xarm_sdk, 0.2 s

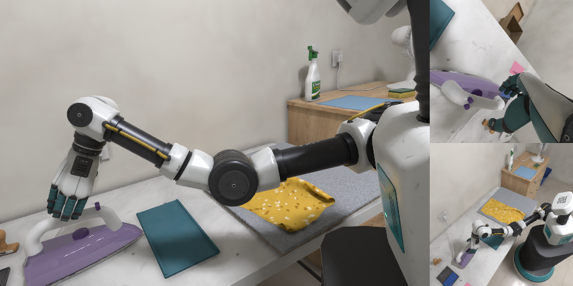R 748 -22 192, 67 -21 -71, -27 83 -49, 62, tips 15 8 124, 21 85 126, 4 85 125, -12 86 122, -27 88 109. Camera 255 386 491, 30 -90 -33, -95 -28 -9
arm.set_servo_cartesian([747.8, -22.5, 192.3, -145.3, 29.9, -143.2])
arm.set_gripper_position(549)
arm.move_thumb(14.9, 8.1, 124.4)
arm.move_index(20.9, 85.0, 125.5)
arm.move_middle(4.0, 85.3, 125.3)
arm.move_ring(-12.2, 86.3, 121.7)
arm.move_little(-27.2, 87.9, 109.2)

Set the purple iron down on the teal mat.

arm.set_servo_cartesian([755.8, -23.9, 182.6, -145.4, 29.7, -143.3])
arm.set_gripper_position(544)
arm.move_thumb(14.9, 9.1, 124.4)
arm.move_index(20.9, 85.2, 125.5)
arm.move_middle(4.0, 84.3, 125.3)
arm.move_ring(-12.3, 86.2, 121.7)
arm.move_little(-27.2, 86.9, 109.2)
